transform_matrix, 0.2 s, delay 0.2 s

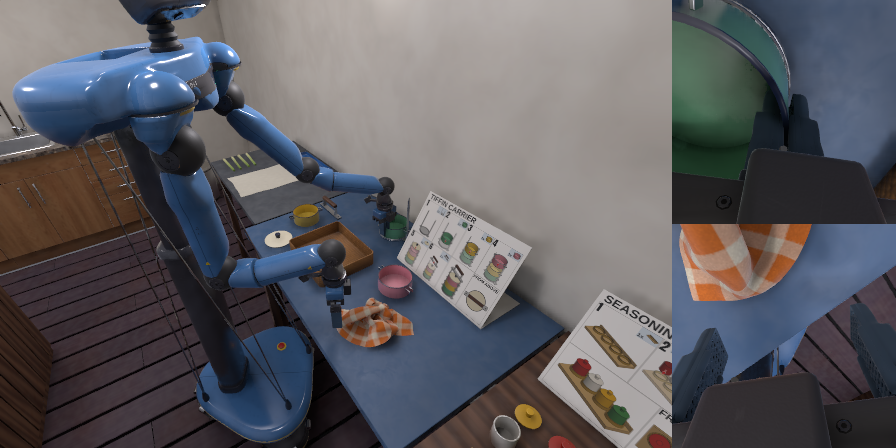R 399 -230 942, 0 0 -100, 0 -100 0, 94. L 608 272 857, 0 0 -100, -80 -59 0, 7. Base. Camera 438 -943 1749, -3 82 -57, 100 -1 -6
right matrix: 1.000 0.000 0.000 0.399 0.000 -1.000 0.000 -0.230 0.000 0.000 -1.000 0.942; gripper: 0.094
left matrix: 0.595 -0.804 0.001 0.608 -0.804 -0.595 0.001 0.272 -0.001 -0.001 -1.000 0.857; gripper: 0.007
base: 0.000 0.000 0.000

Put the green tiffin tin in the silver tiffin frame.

left matrix: 0.595 -0.804 -0.001 0.609 -0.804 -0.595 0.001 0.272 -0.001 0.001 -1.000 0.865; gripper: 0.000
